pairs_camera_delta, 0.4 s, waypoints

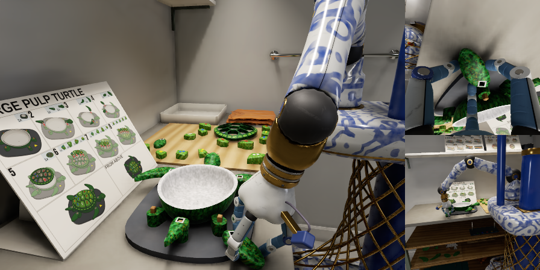R 76 190 481, -26 85 45, -94 -32 7, 48, tips 0 -32 146, 29 16 146, -27 14 146. Base. Camera 1149, -1 -96 -29

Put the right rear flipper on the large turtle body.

position x=+3 y=-23 z=-10 grip=-15 thumb thumb_x=+0 thumb_y=+4 thumb_z=-1 index index_x=-7 index_y=-4 index_z=-2 middle middle_x=+6 middle_y=-1 middle_z=-1 | base forward=+0 left=+0 turn_left=+0.0
